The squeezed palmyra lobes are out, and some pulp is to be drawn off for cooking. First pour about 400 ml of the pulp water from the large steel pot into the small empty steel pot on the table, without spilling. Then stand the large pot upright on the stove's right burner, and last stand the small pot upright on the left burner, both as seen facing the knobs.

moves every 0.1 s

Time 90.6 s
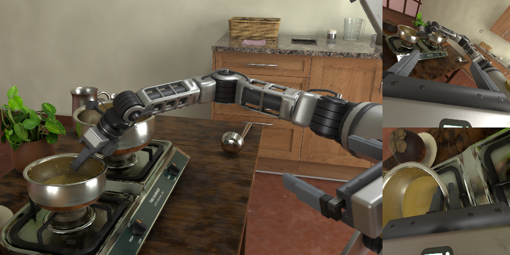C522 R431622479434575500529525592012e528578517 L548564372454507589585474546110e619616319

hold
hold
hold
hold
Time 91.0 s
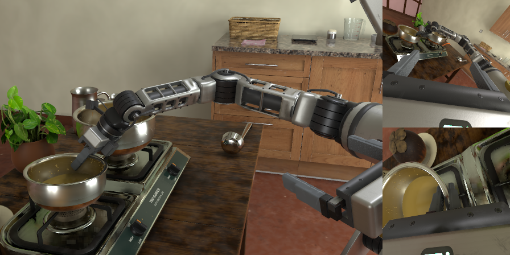C522 R431622479434575500529525592012e528578517 L548564372454507589585474546110e619616319

R501499499500500500538
hold
hold
R500503502499500500500
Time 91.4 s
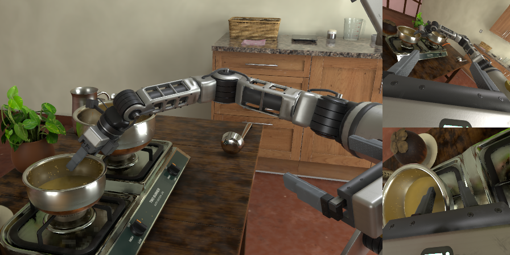C522 R431621479434575501529525592050e528578517 L548564372454507589585474546110e619616319

R500501501
R503493500
R506483500
R509468500
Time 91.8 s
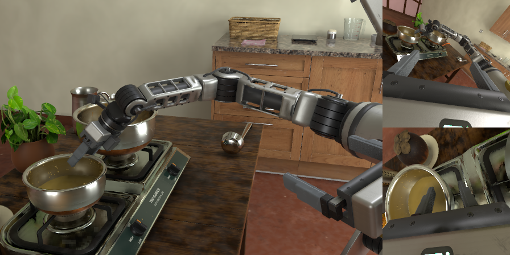C522 R432616479434575500529525592050e529577518 L548564372454507589585474546110e619616319

R512456500500500500521
R518450500
R522450500500500500540e508486507
R525452500500500500528
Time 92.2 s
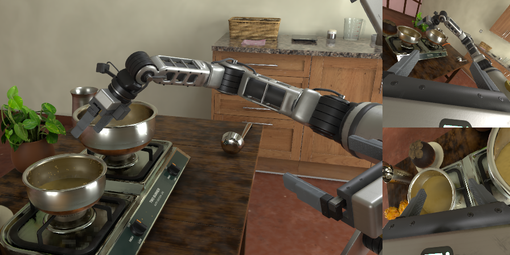C522 R440595479434575500529525592099e532573521 L548564372455507589585474546110e619616318

R525456500500500499518
R520468500
R513479500
R506490500
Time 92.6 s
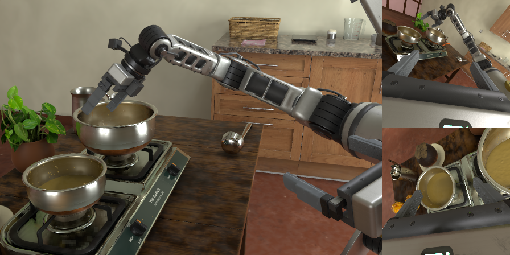C522 R448582479434575500529525592110e534570522 L548564372455507589585474546110e619616318

hold
hold
hold
hold
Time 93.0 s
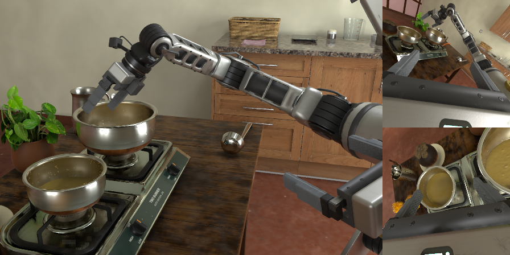C522 R448582479434575500529525592110e534570522 L548564372454507589585474546110e619616318

hold
R499501501
hold
hold
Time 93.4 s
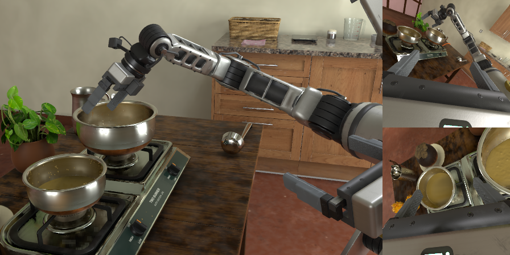C522 R448583479434575500529525592110e534570522 L548564372454507589585474546110e619616318

hold
hold
hold
hold
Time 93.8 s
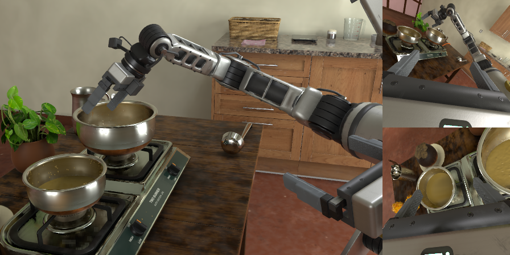C522 R448583479434575500529525592110e534570522 L548564372454507589585474546110e619616318

hold
hold
hold
hold
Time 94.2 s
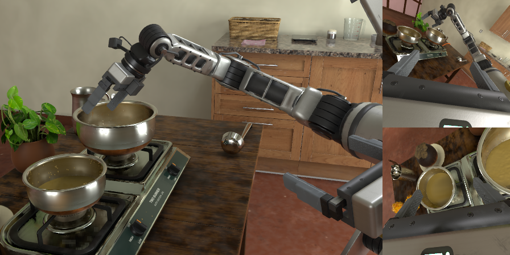C522 R448583479434575500529525592110e534570522 L548564372454507589585474546110e619616318

hold
hold
hold
hold
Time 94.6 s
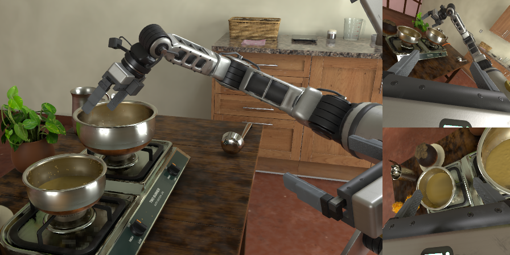C522 R448583479434575500529525592110e534570522 L548564372454507589585474546110e619616318

hold
hold
hold
hold
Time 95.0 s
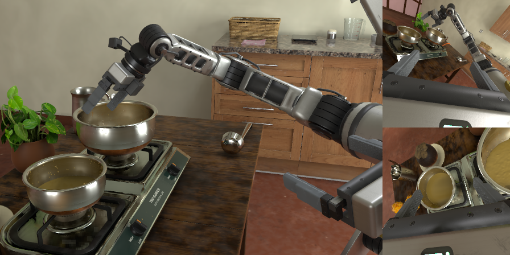C522 R448583479434575500529525592110e534570522 L548564372454507589585474546110e619616318

hold
hold
hold
hold
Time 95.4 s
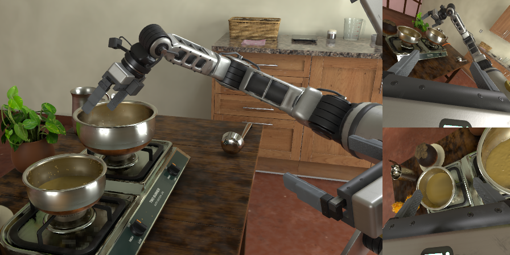C522 R448583479434575500529525592110e534570522 L548564372454507589585474546110e619616318

hold
hold
hold
hold
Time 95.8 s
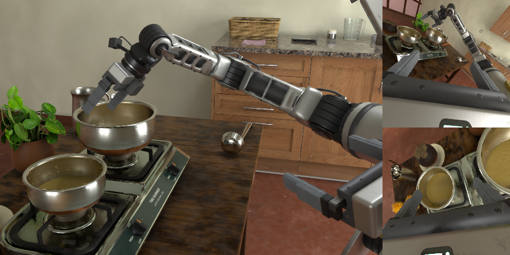C522 R448583479434575500529525592110e534570522 L548564372454507589585474546110e619616318

hold
hold
hold
hold
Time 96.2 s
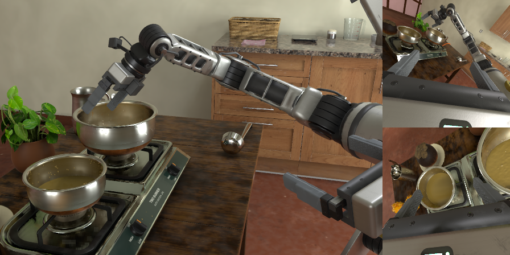C522 R448583479434575500529525592110e534570522 L548564372454507589585474546110e619616318

hold
hold
hold
hold
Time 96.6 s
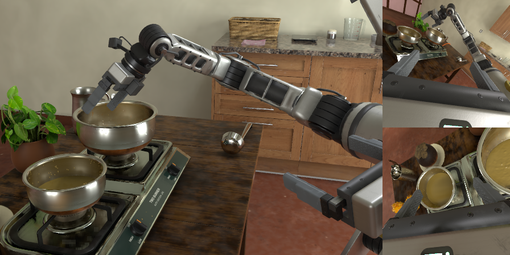C522 R448583479434575500529525592110e534570522 L548564372454507589585474546110e619616318

hold
hold
hold
hold
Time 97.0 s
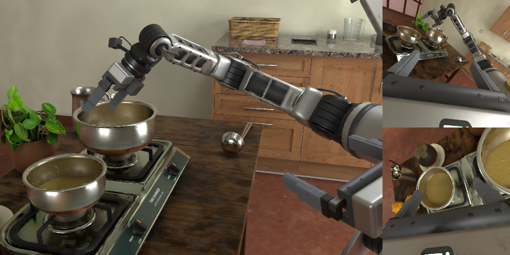C522 R448583479434575500529525592110e534570522 L548564372454507589585474546110e619616318

hold
hold
hold
hold
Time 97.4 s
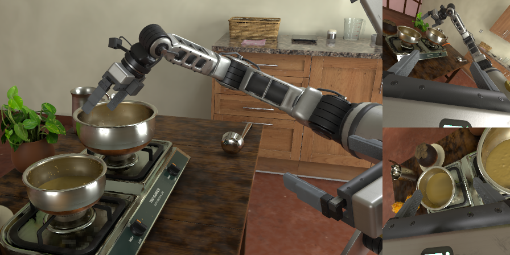C522 R448583479434575500529525592110e534570522 L548564372454507589585474546110e619616318

done
